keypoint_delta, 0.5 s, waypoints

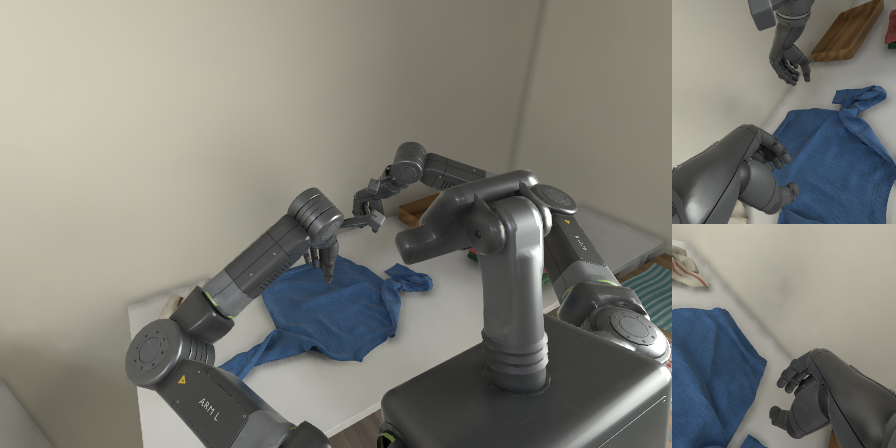R 60 517 851, 0 100 0, -71 0 71, 26, tips 15 26 124, 21 67 126, 4 68 126, -12 68 122, -28 70 109. L -40 497 642, -1 100 1, 6 1 -100, 26, tips 15 -26 124, 21 -67 126, 4 -68 126, -12 -68 122, -28 -70 110. Base. Camera 675, -2 51 86, 100 5 0

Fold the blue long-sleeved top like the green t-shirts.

R434596554507499498494500497t500500500i500500500m500500500r500500500l500500500 L640603572490499494514500501t500501500i500500500m500500500r500500500l500500500 B500500500
